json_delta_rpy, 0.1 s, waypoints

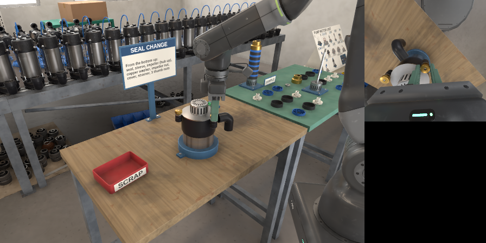R 409 -230 159, 0 0 -100, -9 100 0, 24. Camera 400 492 534, 13 -86 -49, -99 -15 -1

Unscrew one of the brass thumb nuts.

{"arm": {"position": {"x": -0.4, "y": 0.5, "z": 0.6}, "rotation": {"roll": 0.1, "pitch": 0.0, "yaw": 25.6}, "grip": 0.00}}
